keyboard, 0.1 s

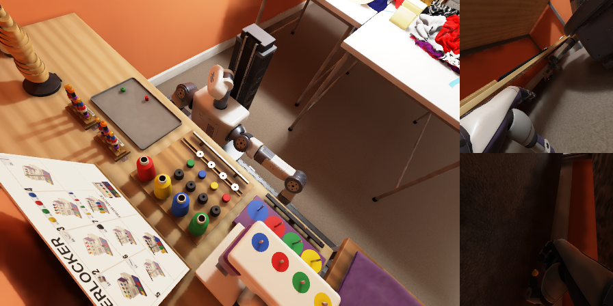R -329 1541 496, -73 65 -19, 26 0 -97, 19, tips 17 23 106, 17 70 108, 6 43 74, -9 40 66, -21 39 60. L 339 1431 409, -54 84 3, 84 54 -6, 96, tips 15 12 123, 21 -106 124, 4 -106 125, -13 -107 122, -28 -104 102. Base. Camera 1550, 19 85 50, 98 -22 0

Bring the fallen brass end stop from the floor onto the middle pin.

R> a6 f1 s2
